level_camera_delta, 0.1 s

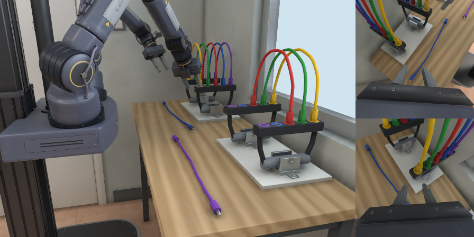R 63 213 1169, 30 82 48, 94 -17 -29, 40. L -80 175 1440, 46 84 -30, -71 14 -69, 40. Base. Camera 376, 0 30 96, 100 1 0

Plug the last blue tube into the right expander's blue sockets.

R494512488483492502500 L485501500514507510500 B500500500
